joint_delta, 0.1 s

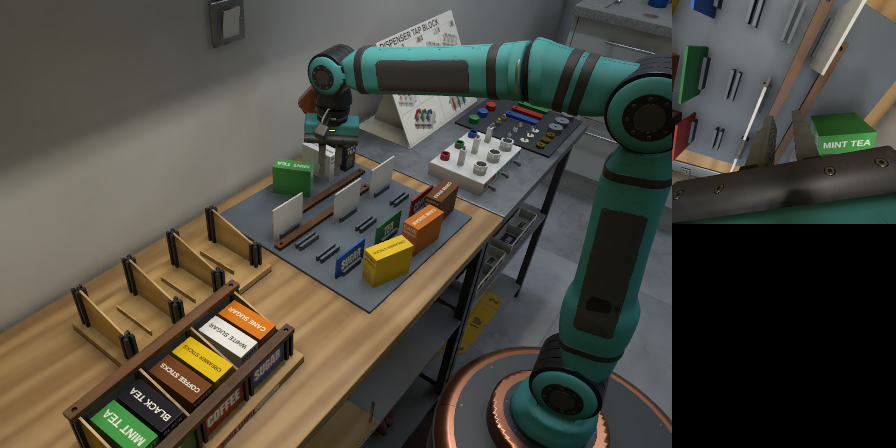R joints -8 1 103 0 76 60, 660 88 135, 0 1 -100, 78 62 0, 20. Camera 21 881 780, 48 -62 -62, -77 -64 5

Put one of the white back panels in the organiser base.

R573481530494489614500
